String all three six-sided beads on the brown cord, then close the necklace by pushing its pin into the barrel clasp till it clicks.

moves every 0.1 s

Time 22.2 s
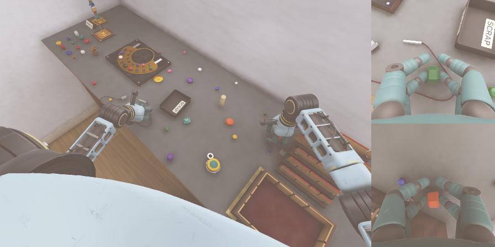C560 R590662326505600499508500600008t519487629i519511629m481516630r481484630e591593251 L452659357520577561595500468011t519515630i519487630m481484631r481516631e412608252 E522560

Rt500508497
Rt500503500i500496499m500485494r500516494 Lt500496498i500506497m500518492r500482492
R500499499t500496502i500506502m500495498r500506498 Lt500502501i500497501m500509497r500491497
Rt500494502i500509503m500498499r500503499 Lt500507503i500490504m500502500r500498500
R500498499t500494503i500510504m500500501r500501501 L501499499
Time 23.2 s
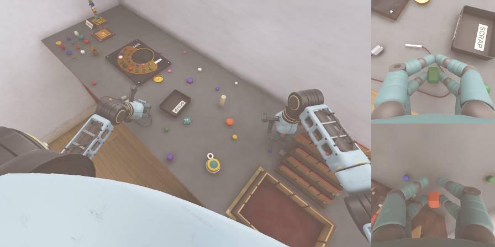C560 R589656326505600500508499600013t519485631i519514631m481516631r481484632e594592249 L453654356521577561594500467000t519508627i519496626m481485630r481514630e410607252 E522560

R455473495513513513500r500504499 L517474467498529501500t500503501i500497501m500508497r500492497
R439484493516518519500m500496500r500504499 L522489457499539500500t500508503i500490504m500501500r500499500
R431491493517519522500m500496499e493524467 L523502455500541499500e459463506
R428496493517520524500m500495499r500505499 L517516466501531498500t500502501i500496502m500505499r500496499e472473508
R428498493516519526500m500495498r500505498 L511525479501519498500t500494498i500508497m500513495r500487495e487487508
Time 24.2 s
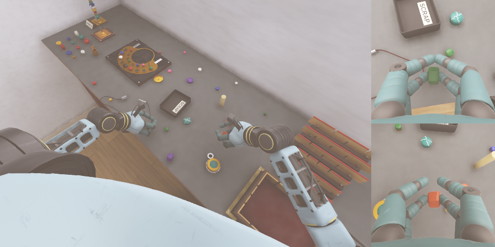C560 R531645323456575550564487576013t519485631i519514631m481516632r481484632e580612223 L463655338551577539561500421000t519509628i519496626m481487630r481514630e395594254 E522560

R438507494510512527500r500507498 Lm500501500r500499500
R454517495507509521500m500494497r500507497 Lt500503501i500496502m500504499r500496499
R471525496504505514500 Lt500495498i500507497m500512496r500489496
R486525497 Lt500490496i500515493m500518492r500483492
R495519498501501503500m500493497r500507497 Li500513494r500483492
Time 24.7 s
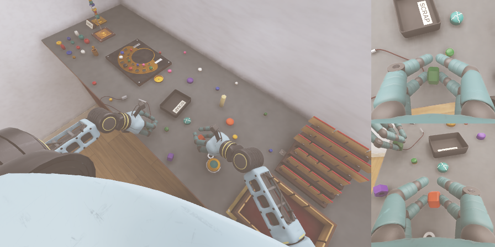C560 R513652322444555562574500567013t519485631i519514631m481516631r481485631e568616216 L463655338551577539561500421000t519510628i519495627m481487630r481514630e395594254 E522560

R500511498 Lt500496498i500507497r500484493
Lt500503501i500497502m500506498r500494498
Rm500492498r500508498 Lt500507503i500490504m500499501r500501501
Lt500506502m500499500
Lt500503501i500495501m500502499r500497499
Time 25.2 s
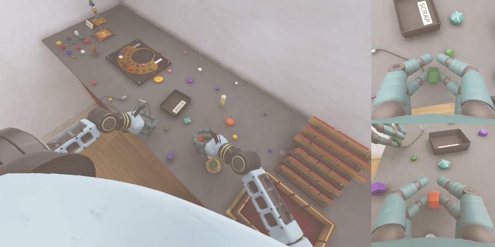C560 R512655322444555563575500566013t519485631i519514631m481515631r481485631e568616215 L463655338551577539561500421008t519514630i519490629m481486630r481514630e395594254 E522560

Lt500496498i500505497m500509496r500491496
Lt500491496i500513494m500515493r500484493
Rm500491497r500509497 Lt500491496i500513494m500516493r500484493
hold
Lt500501501i500500501m500508497r500492497
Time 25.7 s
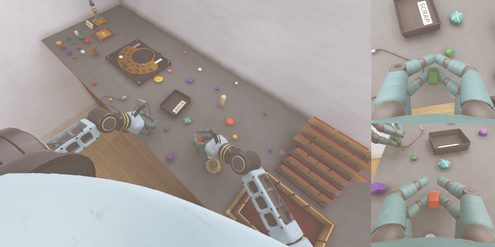C560 R512655322444555562575500566013t519485631i519514631m481515631r481485631e568616215 L463655338551577539561500421000t519508627i519496626m481488629r481512629e395594254 E522560

R500501499500499502500 L500500499t500507503i500490504m500499501r500501500
R501504499497498506500 L501501499
R501507499495496510500m500490497 L501504499t500504502i500493503m500501500r500499500
R502508500493495512500r500510497 L501507499t500497499i500504498m500508497r500492497
R502508500493496511500 L501508499t500491496i500514494m500515493r500485493
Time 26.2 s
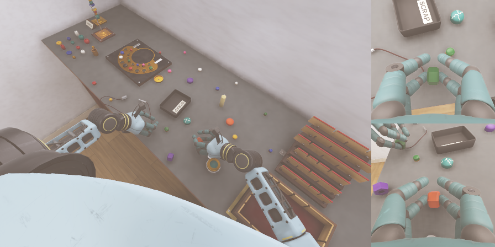C560 R512657322437552558572511569013t519485631i519514631m481515631r481485631e571615219 L463657338551577539561500421009t519514630i519489629m481487630r481513630e395594255 E522560

R502504499496497507500r500510496 L501507499t500491496i500514493m500516493r500484493
R501501499 L501505499t500495498i500508496m500514494r500486494
R501500498500500501500 Lt500499499i500502499m500511495r500489495
Rr500510496 Lt500505502i500492503m500501500r500499500
Rm500489496 Lt500507503i500490504m500499501r500501501
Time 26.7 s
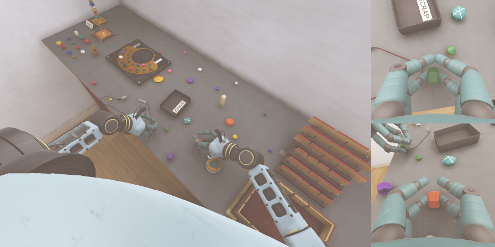C560 R512658322432550554569518570013t519485631i519514631m481515631r481485631e572614220 L463659338551577539561500421000t519509628i519496626m481488629r481513629e396595255 E522560

Rr500511496 Lt500505502i500493503m500501500r500499500
Lt500498499i500503499m500508497r500492497
Lt500491496i500513494m500515493r500484493
R500499499 Lm500515493
Lt500504502i500499501m500504499r500496499
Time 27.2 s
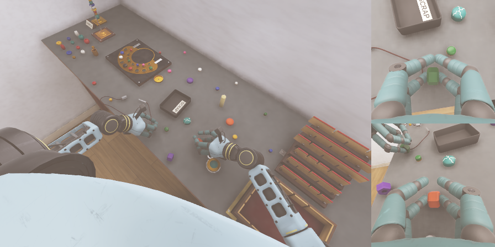C560 R512658322433550554569518570013t519485631i519514631m481515631r481485631e572614220 L463659338551577539561500421000t519509627i519496626m481488629r481512629e396595255 E522560

Lt500524508i500473510m500483506r500517506
Rm500488496 Lt500545506i500450508m500461505r500539505
Lt500543503i500450505m500455503r500546503
Lt500533497i500460497m500460497r500540497
Rm500488495r500512495 Lt500519496i500476495m500475495r500525495
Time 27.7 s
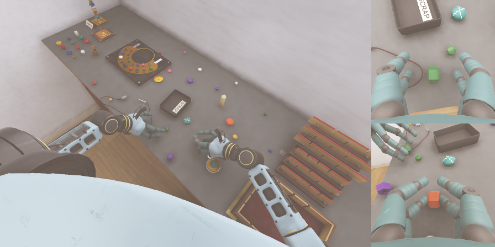C560 R512658322433550554569518570013t519485631i519514631m481515631r481485631e572614220 L463659338551577539561500421094t519557634i519447635m481447635r481553635e396595255 E522560

hold
Lt500504498
Ri500501500m500501500r500501500
Rt500492503i500509503m500508503r500492503
Rt500477504i500526505m500522504r500478504
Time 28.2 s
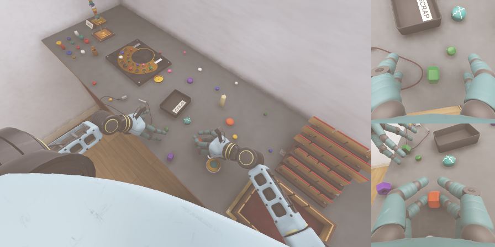C560 R512658322433550554569518570013t519485631i519515631m481516632r481484631e572614220 L463659338551577539561500421112t519566631i519435631m481434631r481566631e396595255 E522560

Rt500463502i500540502m500539502r500461502
Rt500461498i500540498m500540498r500460498
Rt500470495i500531495m500531496r500469496
Rt500483496i500518496m500519496r500481496
Rm500512497
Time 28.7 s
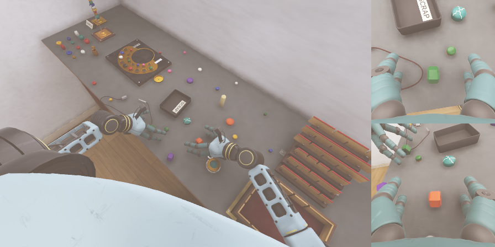C560 R512658322433550554569518570105t519439632i519560633m481559633r481441633e572614220 L463659338551577539561500421112t519566631i519434631m481434631r481566631e396595255 E522560

Ri500504499m500509497
R501499499t500507500i500494500m500496499r500506500 L500498499t500492500i500507500m500507500r500492500
R501495499t500512500i500489500m500489500r500511500 L500494499t500487500i500512500m500512500r500488500
R501488499t500512500i500489500m500487501r500511500 L500488499t500488500m500512500r500488500
R502477498t500511500i500490499m500489500r500510499 L500477500498498499500t500488500i500511500m500511500r500489500
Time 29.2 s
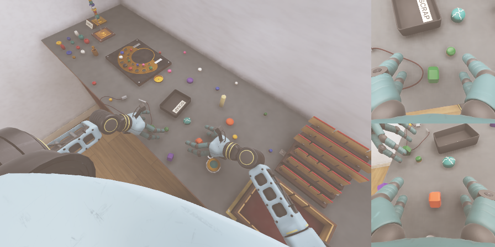C560 R513657322433550554569518570098t519443631i519558632m481559631r481442632e572614220 L463658338551577539561500421098t519556631i519442632m481442631r481557631e395595254 E522560

R506469497498502499500t500512498i500490499m500489499r500510499 L500470504494493499500t500488498i500511500m500511500r500489500
R522467492493508496500t500512494i500489498m500490500r500510498 L498474513484482498500t500488492i500511497m500511496r500488495
R539470488488515492500t500513487i500488491m500489493r500511491 L496485522475472497500t500486486i500510492m500511491r500489490
R554476485485520489500t500516483i500486485m500487487r500514485 L494495528470464497500t500485484i500513486m500514485r500484484
R560481483484524488500t500513486i500485483m500483482r500516483 L494501529469460498500t500487487i500516483m500515484r500485484
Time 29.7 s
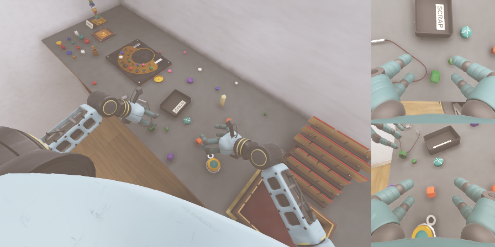C560 R524644318445561556580519557058t519465620i519539625m481541627r481460625e577613214 L461650345543584532580480444058t519534619i519460625m481461624r481538623e399598261 E522560

R562483483484526488500t500510490i500487486m500486485r500513486 L493503529470458500500t500491491i500513486m500513487r500488488
R562484482485527487500t500508495i500490490m500490489r500510490 L493503528472457501500t500492495i500510490m500510490r500491491
R561484482486527487500t500509497i500491494m500492493r500508494 L493503528474456503500t500491497i500508494m500509494r500492495
R560485482487527487500t500509499i500491497m500492496r500509497e507497497 L494504529475455505500t500490499i500508497m500508497r500492497
R556486484489526488500i500490499m500491498r500510499e507497500 L494505529477455506500t500495500i500509498m500510499r500491499
